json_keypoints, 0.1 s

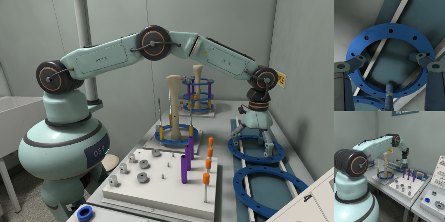R 674 97 -9, 0 1 -100, 100 0 0, 100, tips 0 -58 147, 50 29 147, -50 29 147. Base. Camera 560 -535 349, -29 90 -33, 96 29 -6
{"arm": {"points": [674.0, 96.4, 110.9, 614.6, 97.2, -9.2, 734.2, 97.0, -8.9], "thumb": [0.0, -58.2, 146.7], "index": [50.2, 28.7, 146.7], "middle": [-49.9, 28.5, 146.8]}, "base": [0.0, 0.0, 0.000]}

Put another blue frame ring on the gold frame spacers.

{"arm": {"points": [673.0, 96.4, 111.1, 593.6, 97.3, -9.2, 753.4, 96.9, -8.6], "thumb": [0.0, -81.8, 144.9], "index": [66.8, 38.5, 146.4], "middle": [-68.0, 39.4, 146.0]}, "base": [0.1, 0.2, 0.000]}
